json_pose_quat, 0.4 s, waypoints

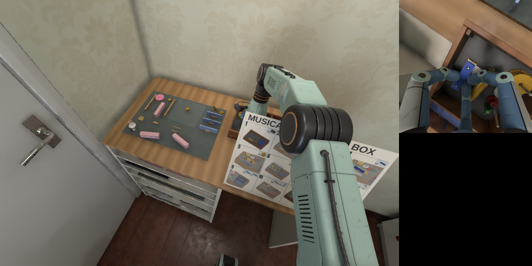R 566 201 43, -30 3 -95, 95 1 -30, 13, tips 0 -20 134, 9 7 131, -9 7 130. Base. Camera 40 236 699, 54 20 -82, 36 -93 0
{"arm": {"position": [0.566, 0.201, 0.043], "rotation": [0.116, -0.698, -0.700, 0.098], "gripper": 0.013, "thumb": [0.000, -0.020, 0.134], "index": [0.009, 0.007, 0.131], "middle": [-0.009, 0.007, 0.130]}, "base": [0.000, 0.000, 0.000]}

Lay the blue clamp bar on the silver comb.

{"arm": {"gripper": 0.035, "thumb": [0.000, -0.025, 0.134], "index": [0.022, 0.012, 0.133], "middle": [-0.023, 0.014, 0.133]}}
